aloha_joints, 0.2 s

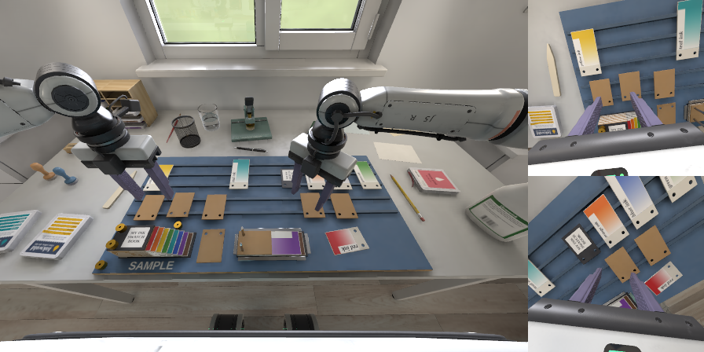R joints 95 34 -95 108 -86 86 -63, 420 -116 62, -1 1 -100, -69 -73 0, 66. L joints 94 62 -89 114 94 -93 52, 412 283 87, 0 0 -100, 1 -100 0, 66. Torso joints 240. Base. Head 0 49. Camera 148 0 457, 66 0 -75, 0 -100 0
[1.639, 1.090, -1.549, 1.991, 1.636, -1.629, 0.913, 0.52, 1.666, 0.598, -1.665, 1.882, -1.498, 1.502, -1.107, 0.52, 0.240, 0.000, 0.000, 0.000, 0.001, 0.850]

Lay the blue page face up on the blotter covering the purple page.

[1.638, 1.089, -1.550, 1.991, 1.634, -1.629, 0.914, 0.52, 1.660, 0.688, -1.670, 1.771, -1.513, 1.517, -1.620, 0.52, 0.241, 0.000, 0.000, 0.000, 0.000, 0.849]
